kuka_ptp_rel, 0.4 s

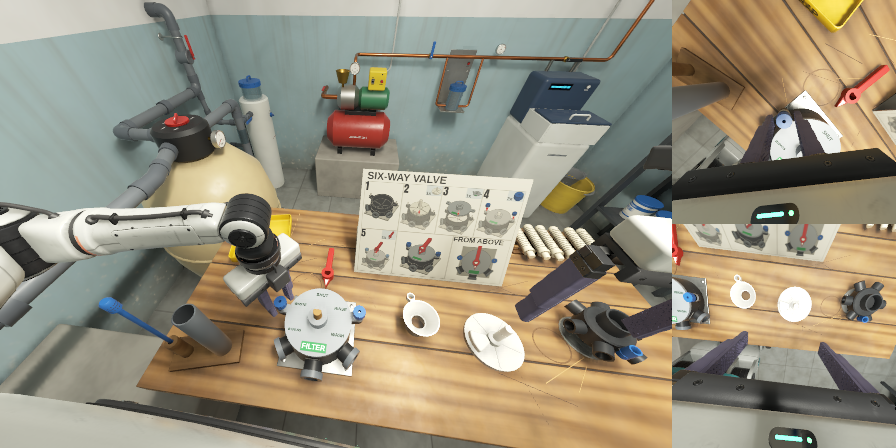R joints 127 74 -109 130 108 -96 56, 320 -299 279, 0 0 -100, 0 -100 0, 128. L joints 69 48 -83 125 73 -91 135, 350 171 105, 0 0 -100, 86 -52 0, 37. Torso joints 398. Base. Head 9 46. Camera 150 13 588, 69 11 -72, 16 -99 0

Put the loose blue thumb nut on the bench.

R: PTP_REL {A1 -0.06, A2 0.02, A3 -0.05, A4 0.02, A5 -0.08, A6 0.06, A7 -0.02}
L: PTP_REL {A1 3.17, A2 0.10, A3 -3.49, A4 -0.04, A5 1.21, A6 2.03, A7 -45.32}
